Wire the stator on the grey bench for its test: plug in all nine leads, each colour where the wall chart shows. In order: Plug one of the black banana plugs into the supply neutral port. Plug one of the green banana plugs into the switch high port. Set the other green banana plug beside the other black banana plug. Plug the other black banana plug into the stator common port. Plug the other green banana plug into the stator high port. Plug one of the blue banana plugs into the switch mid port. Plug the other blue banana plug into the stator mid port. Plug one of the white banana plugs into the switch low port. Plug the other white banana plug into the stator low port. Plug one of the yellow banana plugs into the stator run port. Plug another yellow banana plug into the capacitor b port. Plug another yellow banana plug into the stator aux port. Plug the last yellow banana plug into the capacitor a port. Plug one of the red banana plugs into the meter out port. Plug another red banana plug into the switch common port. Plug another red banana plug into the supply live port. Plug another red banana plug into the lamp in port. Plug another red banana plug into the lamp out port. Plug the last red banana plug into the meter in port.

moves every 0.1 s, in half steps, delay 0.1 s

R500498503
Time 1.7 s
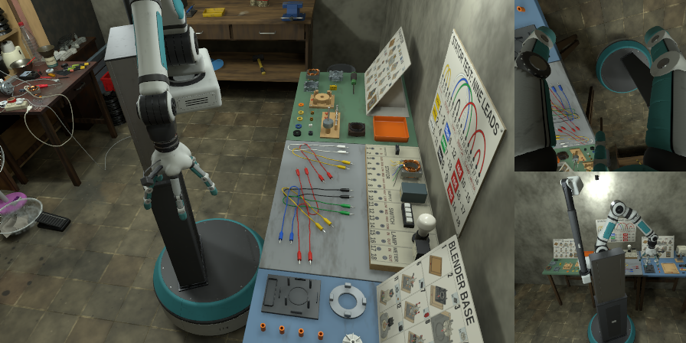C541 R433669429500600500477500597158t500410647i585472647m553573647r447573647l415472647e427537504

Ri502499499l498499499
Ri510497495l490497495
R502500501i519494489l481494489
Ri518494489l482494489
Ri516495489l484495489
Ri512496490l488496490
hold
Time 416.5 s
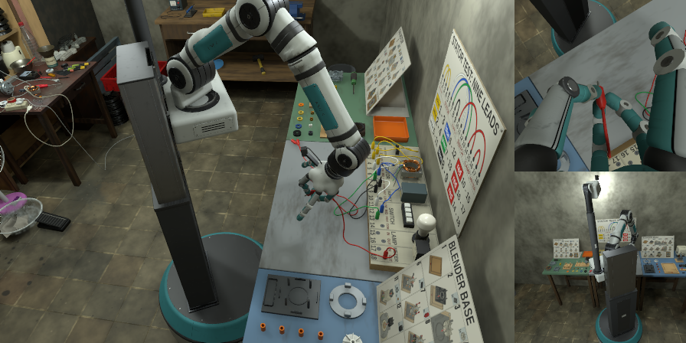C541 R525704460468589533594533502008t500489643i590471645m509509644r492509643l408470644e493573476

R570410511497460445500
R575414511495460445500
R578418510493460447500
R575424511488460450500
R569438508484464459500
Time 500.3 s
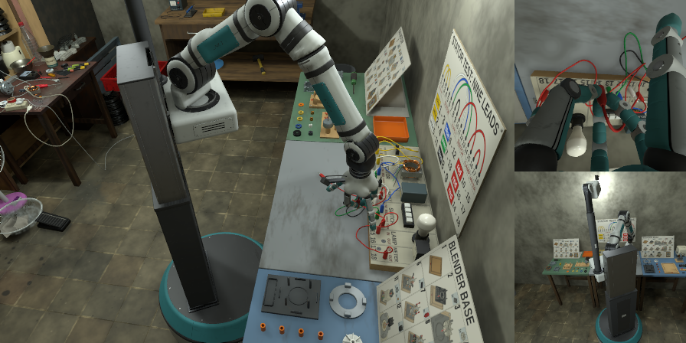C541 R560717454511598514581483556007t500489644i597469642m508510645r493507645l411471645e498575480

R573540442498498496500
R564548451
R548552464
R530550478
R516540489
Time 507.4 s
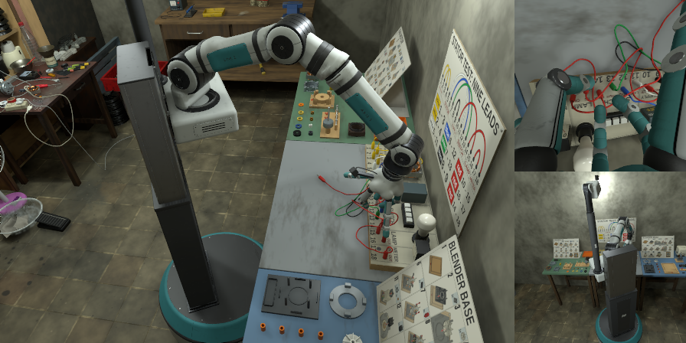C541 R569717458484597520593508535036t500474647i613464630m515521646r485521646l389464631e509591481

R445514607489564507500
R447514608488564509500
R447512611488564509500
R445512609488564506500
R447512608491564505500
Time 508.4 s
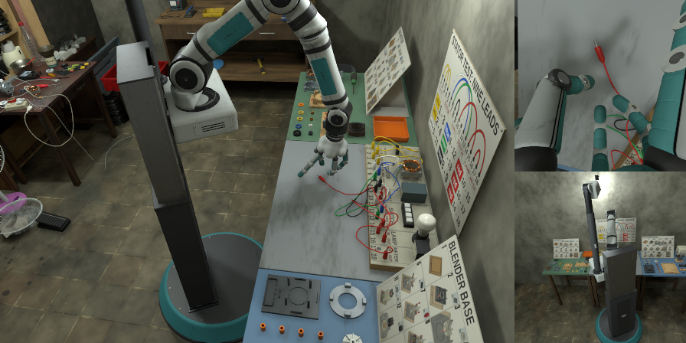C541 R543728515492599512565514425036t500474647i613464630m515521646r485521646l389464631e506573510

R485548526499520502500
R489540517500508500500
R493522509
hold
hold
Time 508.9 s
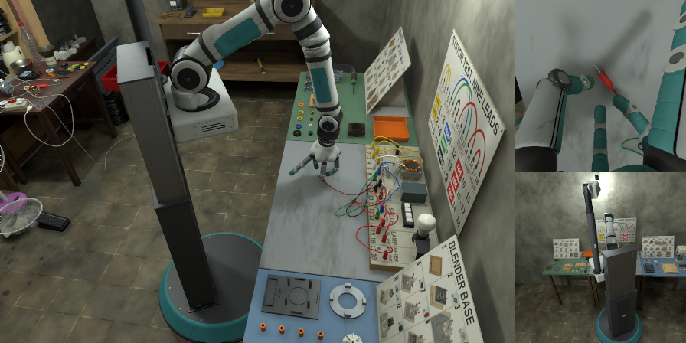C541 R539740522493599511550513414036t500474647i613464630m515521646r485521646l389464631e512581516

hold
hold
hold
R500500497
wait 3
R504516505500500497500
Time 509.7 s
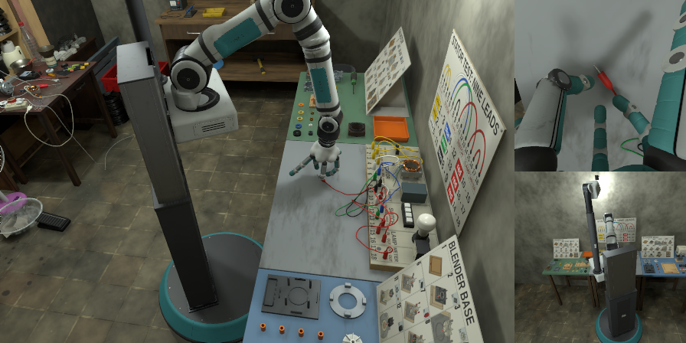C541 R539740522493599511550513414036t500474647i613464630m515521646r485521646l389464631e512581515

R508534509
R507538508
R502530501
R500522497
R499516494t500502500m499499500r501499500
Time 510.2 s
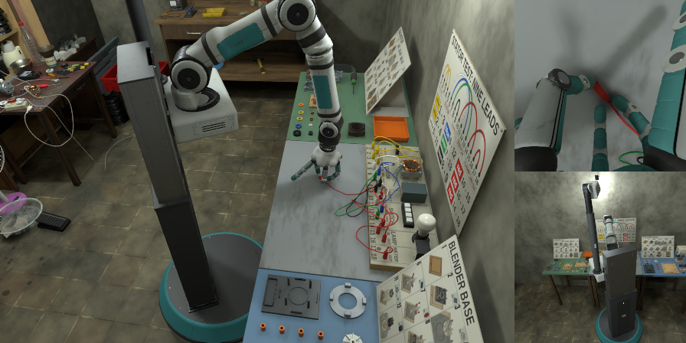C541 R541747523494599511550512414036t500474647i613464630m515521646r485521646l389464631e515587517

R501510496t500505500m497496500r503496500
Rt500501500
R497506500t500499500
R496506502t500503499m500500499r500501500
Rt500505498i498501502m500499499r501500499l501500501
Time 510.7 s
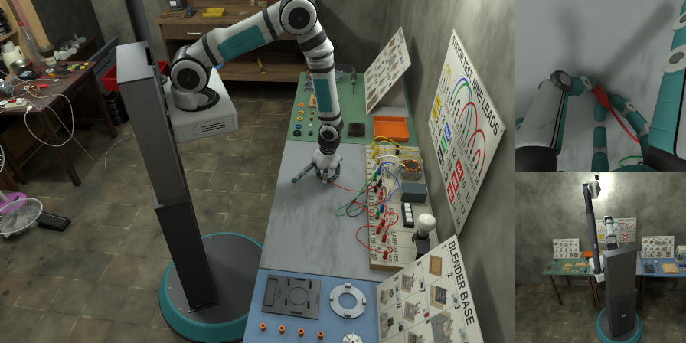C541 R541749523494599511550512414029t500476647i613464630m513517646r487517646l389464631e516589516

R495504504i496501503l503501502
Rt500504499i495501504l503501503
R496502502i496501503l503501502
R496502502i494502504l505502504
R496502502503500500500i494502505l504501503
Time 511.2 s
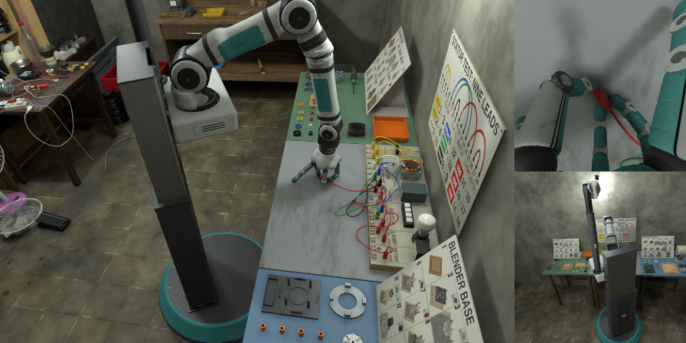C541 R541750524494599511550513414026t500479646i608465633m513517645r488517645l392465633e516589517

R497502500512500507500i495502504l505502503
R498500496520500513500
R499498494526500515500l503501502
R499498494528500516500m499501501
R501498496529500518500
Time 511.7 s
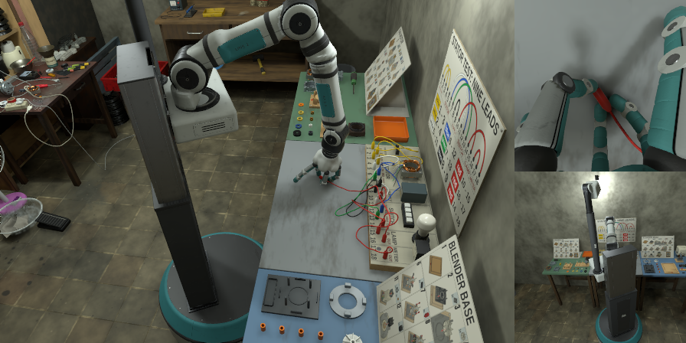C541 R541749524487596524548527417024t500481646i602467638m513516645r488517645l398467638e517592511

R501498496528500516500
R498500496518500509500
hold
Rm500501501
hold
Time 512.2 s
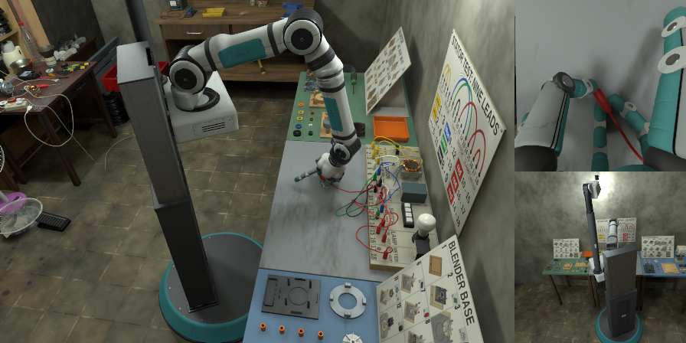C541 R541749523477588541545547424023t500481646i602467638m512516645r488516645l399467638e519598503

R497500500502500501500
R498500499513500510500r499501501l499500499
R501500496525500517500i502499499m501502501l498499498
R501500493532500517500t500499500i503499498l496499498
R501500493534498519500i503499497l496499497
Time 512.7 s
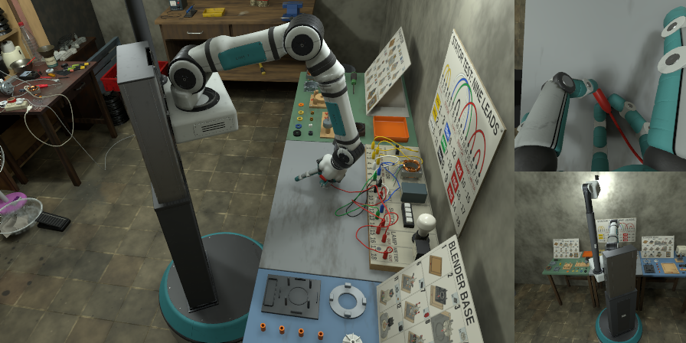C541 R541748523472583548542556428023t500481645i602467638m512515645r488516645l398467638e520603500

R501500493532496520500i505498496l497499498
R501502496528496519500t500498501i510497491m501503502r500502502l494498495
R498502499517498511500m501504502r500503502l494498495
Ri507498494m502505503r500505503
Rm502506503r500506503
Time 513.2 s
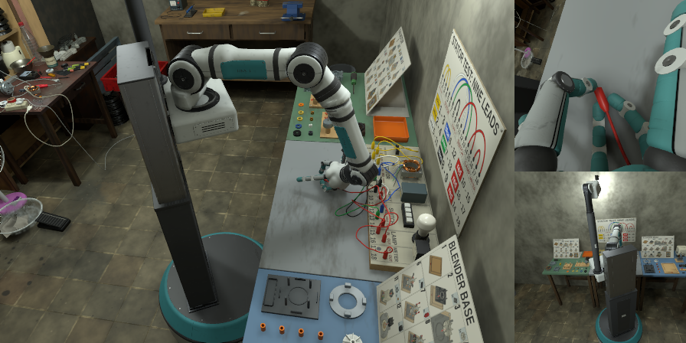C541 R542747521460564566533577446023t500479646i609465633m512514645r487514645l393465634e521618493

Ri503499497m502507502r500506502l496499496
Rm502507502r500507502l497499497
Rt500501500m499503502r502502501
Rt500505500m498499501r504498500
Rm497498501
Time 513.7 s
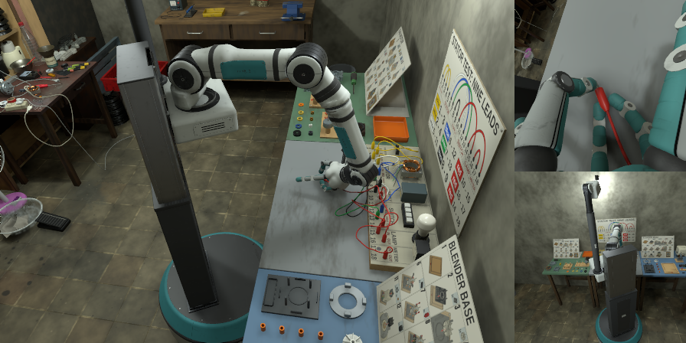C541 R542747521460563566533577446024t500478646i613463629m512515646r487515646l389464631e521618493

Rt500505500m497498500r504498500
Rt500501499i499500501m498500499r502500499l498499498
Rt500506496i496501504m495496496r505496496l501500500
Rt500512492i494502505m491491493r508491493l503501503
Rt500515490i494502505m490489491r510489491l506502505
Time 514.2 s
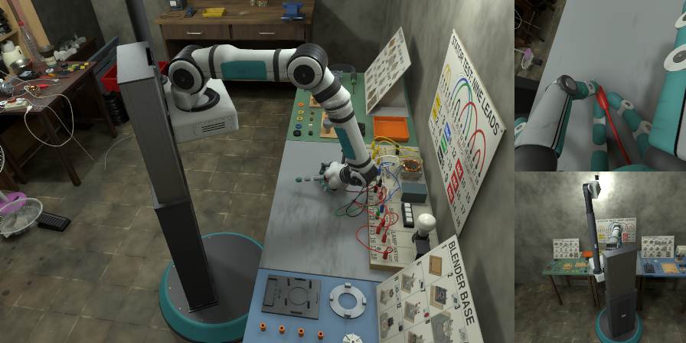C541 R542748522460563566533578446015t500485645i613463629m511511646r490511646l389464631e521618493

Rt500513491i494502505m491489492r509489492l506502505
Rt500513492i494502505r509489492l506502504
Ri494502505l506502504
R498496499t500515490i494502504m490489491r510488490
R496482495t500517489i494502504m489487490r511487489l506502504
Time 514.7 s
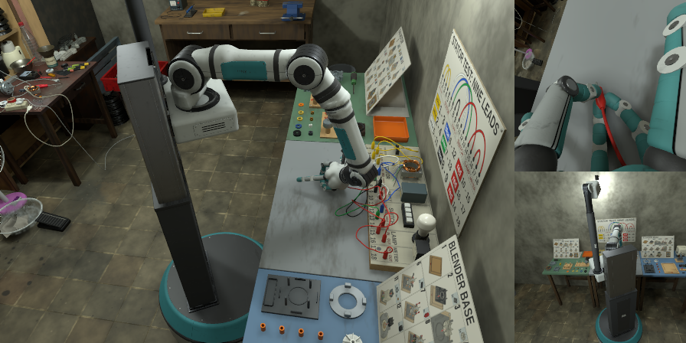C541 R542748522459563566533578446008t500488643i603466637m508509644r492509644l399467639e521618493

R495466491t500517488m489487489r512486489l506502504
R494452485502500497500i494502503l506502503
R496444479503500492500t500518488
R496442472500490480500i496501502l502501501
R495444464499476466500i495502502r512486488l504501502
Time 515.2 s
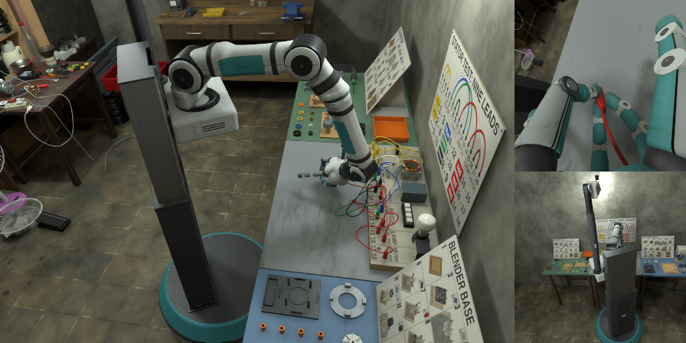C541 R541739518461563567535578447007t500489643i595469643m508508644r492509644l407470643e519609491

R494444449499468456500
R494446432499466449500
R496456421499464446500
R498466415496464446500
R498474412492460448500
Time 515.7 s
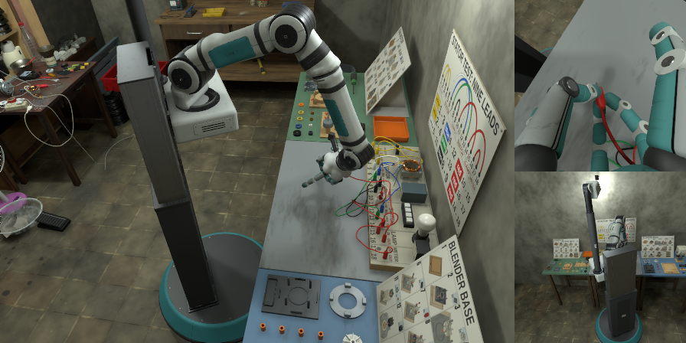C541 R540725502475578557576552462007t500489643i590471644m508509644r492509644l410471645e509588486

R499480410488454450500
R499482410486452453500
R500482412484452455500
R502484413483452456500
R508486412480452457500
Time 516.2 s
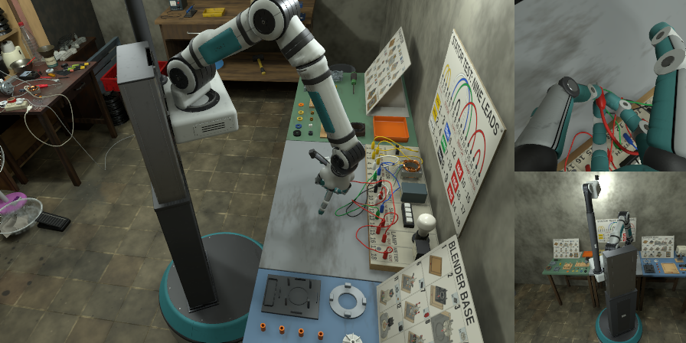C541 R541720477494591542600508498007t500489643i590471644m508509644r492509644l410471645e499577479

R516488414479452458500
R525492418478454460500
R531496431477458467500
R536500444478464473500
R542504452485474481500
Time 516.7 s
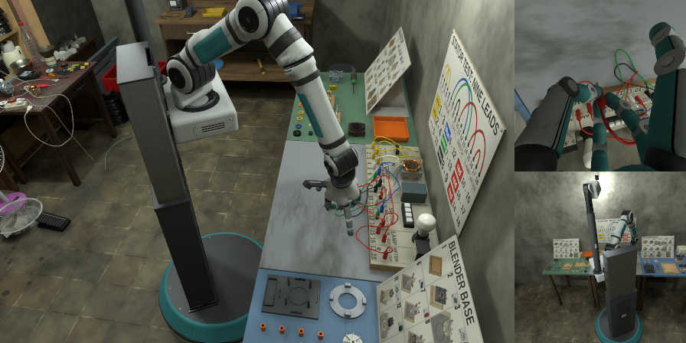C541 R547718454514596525587476542007t500489643i590471644m508509644r492509644l410471645e492574473

R550508455490484487500
R566518450495492494500
R576528448
R570540453
R555546465
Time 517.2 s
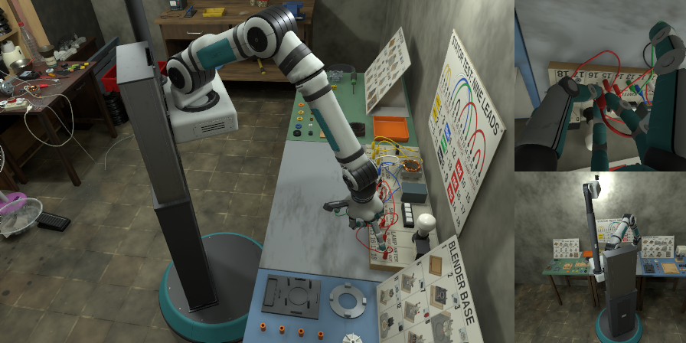C541 R564722439520596520577472557007t500489643i590471644m508509644r492509644l410471645e498586468

R534548479
R517540491
R505522496
R500506500
hold
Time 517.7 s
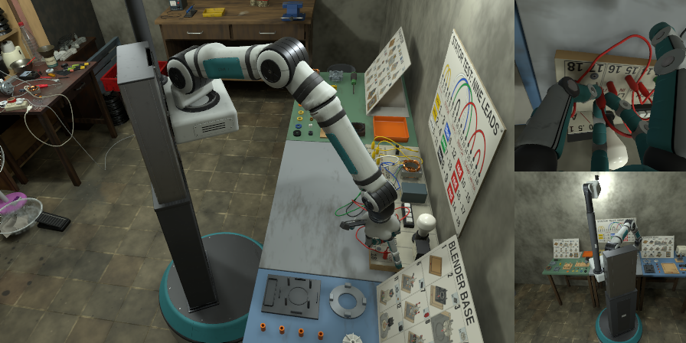C541 R573734433520596520578472556007t500489643i590471644m508509644r492509644l410471645e503601465

R497498500498500499500
hold
hold
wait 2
R498496503
R496496505
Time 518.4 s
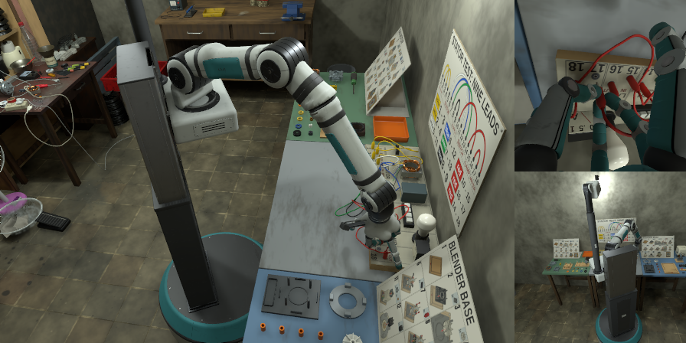C541 R573734433521596519577472556007t500489643i590471644m508509644r492509644l410471645e503601465

hold
hold
hold
R499504502495500506500t500522483m486483485r514483484
R499510502491500511500r515482484
R500512503494500508500t500523482
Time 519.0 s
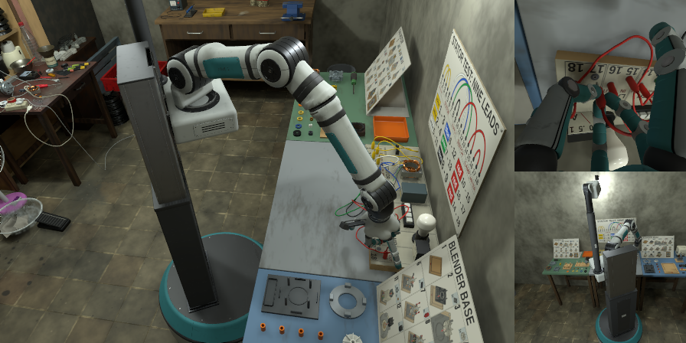C541 R573734434519596518578474557007t500489643i590471644m508508644r492509644l410471645e504601466

R499510502i499500501
R496508502
R497506500
R497508500
R499508502
